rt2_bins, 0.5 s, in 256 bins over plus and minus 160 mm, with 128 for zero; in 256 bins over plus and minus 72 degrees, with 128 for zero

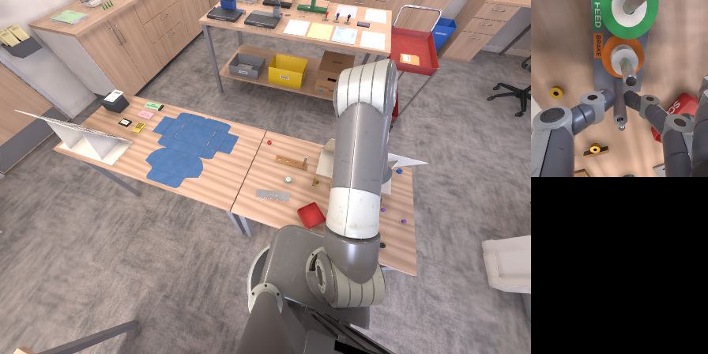R 433 -100 876, -4 1 -100, -94 35 4, 8, tips 0 -17 175, 30 105 172, 0 14 178, -30 95 176. Base. Camera 2 177 1722, 45 15 -88, 31 -95 0

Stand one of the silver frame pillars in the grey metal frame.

0 128 128 126 128 128 128 225 128 121 129 128 127 129 128 138 130 128 128 128 128 128 128
